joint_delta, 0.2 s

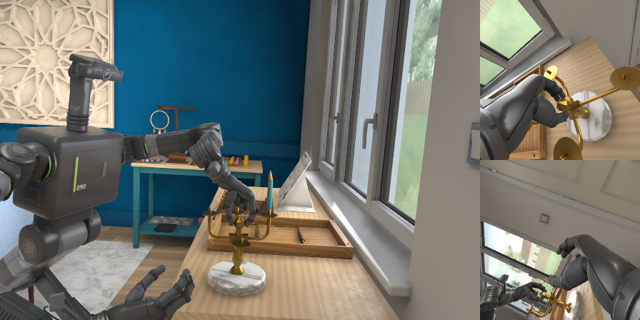R joints 64 59 -87 75 -129 -57 -52, 583 -279 168, 11 90 42, 99 -15 5, 50, tips 15 14 125, 24 79 125, 6 79 125, -10 40 66, -21 39 59. L joints 112 16 -99 86 67 -91 101, 592 57 182, 0 -1 -100, -86 -51 0, 28, tips 13 -24 125, 23 -67 125, 7 -67 125, -10 -43 56, -22 -42 51. Torso joints 196. Base. Camera 939 -849 499, -36 92 -14, 93 37 5

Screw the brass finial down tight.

R500500500500500500500499t500500500i500500500m500500500r500501500l500500500 L500498499497501498500510t501504500i500495500m500495500r500503505l500501504 B500500500
